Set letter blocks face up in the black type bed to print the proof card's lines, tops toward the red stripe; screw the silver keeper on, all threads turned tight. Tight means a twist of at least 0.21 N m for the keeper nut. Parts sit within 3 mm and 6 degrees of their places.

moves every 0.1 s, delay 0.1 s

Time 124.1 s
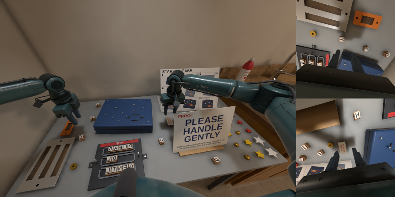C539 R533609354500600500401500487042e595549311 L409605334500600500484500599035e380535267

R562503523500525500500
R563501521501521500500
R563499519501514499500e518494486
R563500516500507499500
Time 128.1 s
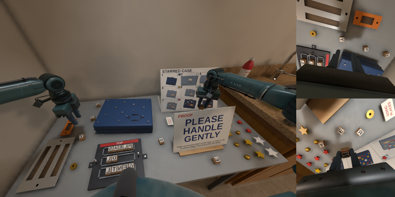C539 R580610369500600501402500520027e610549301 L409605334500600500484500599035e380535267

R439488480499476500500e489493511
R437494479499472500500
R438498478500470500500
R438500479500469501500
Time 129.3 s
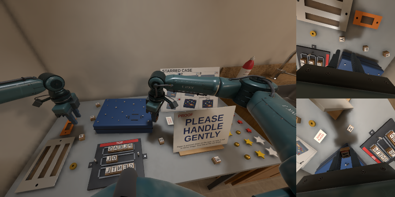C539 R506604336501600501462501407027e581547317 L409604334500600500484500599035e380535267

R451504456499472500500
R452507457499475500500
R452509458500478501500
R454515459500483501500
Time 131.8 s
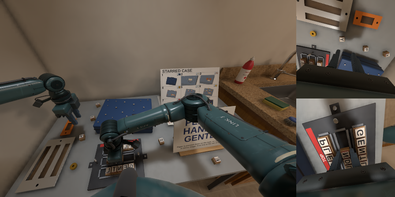C539 R468631301499600500517501401027e541562317 L409605334500600500484500599035e380535267

hold
R500502501500500500510
R500502501500500500508
R500501500
hold
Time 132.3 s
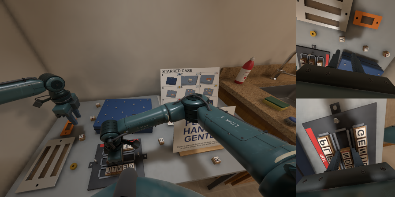C539 R468631301499600500517500401035e541563316 L409605334500600500484500599035e380535267

hold
hold
R500486500
R502471502
R509459510
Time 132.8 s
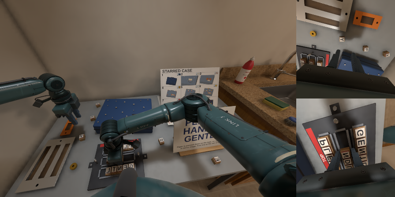C539 R468629301499600500517500401035e541561317 L409605334500600500484500599035e380535267

R518454520
R529461531500501500500
R537473539500503499500
R541484544499508499500
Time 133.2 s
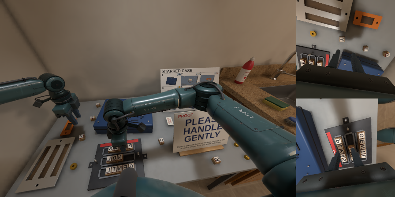C539 R478610311499600501516501401035e555550321 L409605334500600500484500599035e380535267

R542491546499512499500
R544496547500515499500
R545499546500516499500
R546501544500515500500
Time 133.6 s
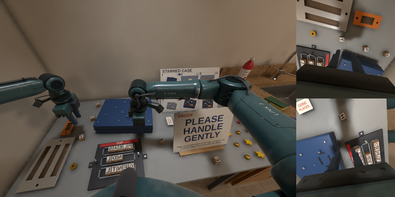C539 R494606329500600500500500400035e568548320 L409605334500600500484500599035e380535267

R548503542500513500500
R550505539500509499500
R551507537500505499500
R553510533
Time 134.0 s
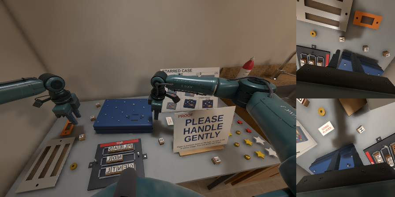C539 R517608350500600499480499402035e585548316 L409605334500600500484500599035e380535267

R556512528
R558513522
R560513516
R562511510
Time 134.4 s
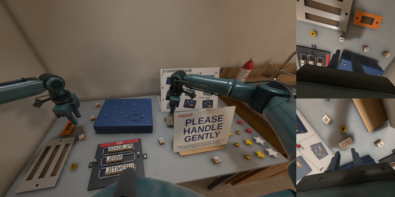C539 R538612361500600499479499402035e594549312 L409605334500600500484500599035e380535267

R563508506e529497480
R563504501
R563501498
R563500494
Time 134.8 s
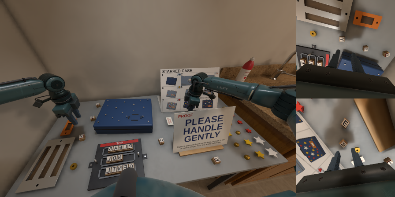C539 R565616364500600500479500402035e607549303 L409605334500600500484500599035e380535267

R562500491
R561502490
R557507491
R545515493
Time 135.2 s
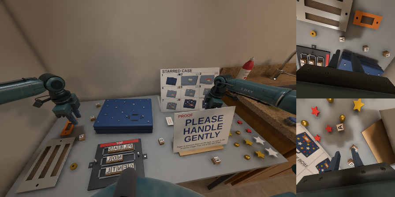C539 R592616362500600500479500402035e617548292 L409605334500600500484500599035e380535267

R531520495
R517520497
R507516499
R501509500
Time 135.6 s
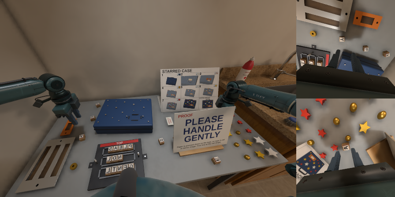C539 R607624359500600500479499402035e620550288 L409605334500600500484500599035e380535267

hold
hold
hold
hold
R498502499
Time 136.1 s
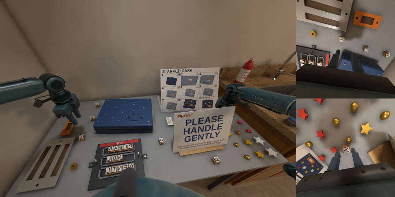C539 R607626360500600500479500402035e620550289 L409605334500600500484500599035e380535267

R497505499501500500500
R498508499
R500510499
R500509500
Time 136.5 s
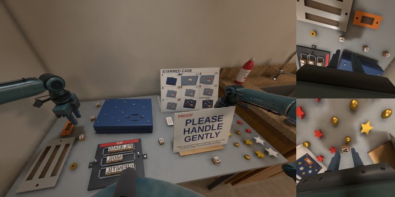C539 R606629359500600500479500402035e620551289 L409605334500600500484500599035e380535267

R500507500
R500504500
hold
hold
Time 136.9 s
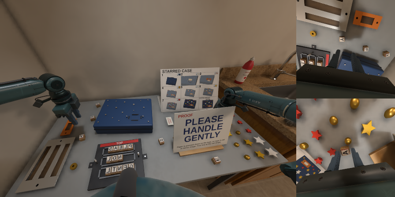C539 R607631359500600500479500402035e619552289 L409605334500600500484500599035e380535267

R500500500500500500465
hold
hold
hold
hold
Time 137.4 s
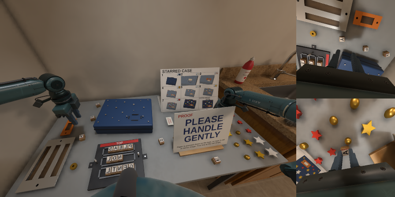C539 R607631359500600500479500402020e619552289 L409605334500600500484500599035e380535267

hold
R499486501
R496472502
R481465508e498488505
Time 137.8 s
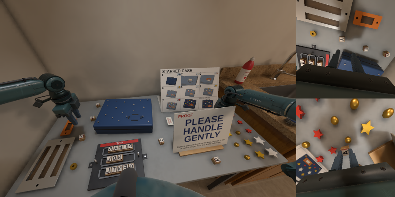C539 R606625359500600501479501402020e620550288 L409605334500600500484500599035e380535267

R464467515e490489516
R450477521
R443489524499498500500
R440496522500497500500
